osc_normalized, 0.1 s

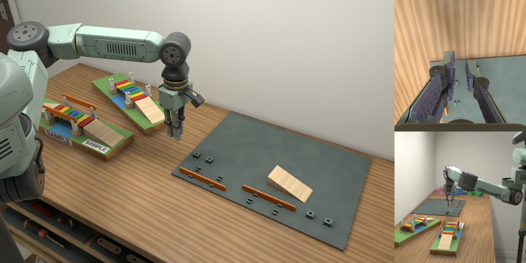R 644 -122 103, 0 0 -100, 99 -11 0, 15. Base. Camera -32 -551 693, 71 38 -60, 49 -87 2

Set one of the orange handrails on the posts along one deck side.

[-0.059, -0.131, -0.022, 0.011, -0.001, 0.033, 0.74, 0.000, 0.000, 0.000]
